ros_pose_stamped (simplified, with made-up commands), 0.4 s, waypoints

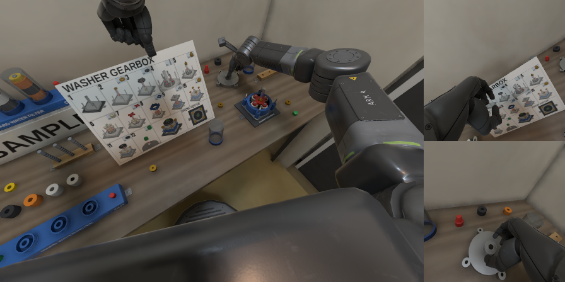R 716 -240 51, 14 28 -95, 90 -44 0, 27, tips 15 18 124, 15 76 125, 6 44 74, -10 40 67, -21 40 60. L 458 57 343, 0 -1 -100, -91 -42 0, 6, tips 17 -32 106, 18 -62 108, 6 -44 75, -10 -40 66, -22 -39 59. Base. Head -12 59. Camera 73 -15 565, 48 -11 -87, -21 -98 1
right_pose: {position: {x: 0.7155, y: -0.2396, z: 0.0512}, orientation: {x: -0.838, y: -0.523, z: -0.134, w: 0.084}}
right_gripper: {position: 0.0267}
right_thumb: {thumb_x: 0.0150, thumb_y: 0.0179, thumb_z: 0.1244}
right_index: {index_x: 0.0152, index_y: 0.0756, index_z: 0.1254}
right_middle: {middle_x: 0.0062, middle_y: 0.0435, middle_z: 0.0739}
right_ring: {ring_x: -0.0100, ring_y: 0.0403, ring_z: 0.0665}
right_little: {little_x: -0.0213, little_y: 0.0395, little_z: 0.0599}
left_pose: {position: {x: 0.4579, y: 0.0572, z: 0.3431}, orientation: {x: 0.843, y: -0.538, z: 0.003, w: 0.003}}
left_gripper: {position: 0.0057}
left_thumb: {thumb_x: 0.0173, thumb_y: -0.0323, thumb_z: 0.1065}
left_index: {index_x: 0.0180, index_y: -0.0623, index_z: 0.1078}
left_middle: {middle_x: 0.0063, middle_y: -0.0436, middle_z: 0.0745}
left_ring: {ring_x: -0.0101, ring_y: -0.0401, ring_z: 0.0662}
left_little: {little_x: -0.0217, little_y: -0.0389, little_z: 0.0594}
base: {forward: 0.0000, left: 0.0000, turn_left: 0.000}
head: {pan: -0.208, tilt: 1.027}

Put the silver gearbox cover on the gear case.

right_pose: {position: {x: 0.7154, y: -0.2402, z: 0.0350}, orientation: {x: -0.838, y: -0.522, z: -0.134, w: 0.084}}
right_gripper: {position: 0.0261}
right_thumb: {thumb_x: 0.0151, thumb_y: 0.0180, thumb_z: 0.1244}
right_index: {index_x: 0.0152, index_y: 0.0754, index_z: 0.1255}
right_middle: {middle_x: 0.0062, middle_y: 0.0436, middle_z: 0.0743}
right_ring: {ring_x: -0.0099, ring_y: 0.0402, ring_z: 0.0663}
right_little: {little_x: -0.0210, little_y: 0.0396, little_z: 0.0598}
left_pose: {position: {x: 0.4578, y: 0.0571, z: 0.3432}, orientation: {x: 0.843, y: -0.538, z: 0.003, w: 0.003}}
left_gripper: {position: 0.0056}
left_thumb: {thumb_x: 0.0173, thumb_y: -0.0321, thumb_z: 0.1066}
left_index: {index_x: 0.0180, index_y: -0.0624, index_z: 0.1078}
left_middle: {middle_x: 0.0063, middle_y: -0.0433, middle_z: 0.0741}
left_ring: {ring_x: -0.0101, ring_y: -0.0402, ring_z: 0.0664}
left_little: {little_x: -0.0208, little_y: -0.0388, little_z: 0.0593}
base: {forward: 0.0001, left: -0.0001, turn_left: 0.000}
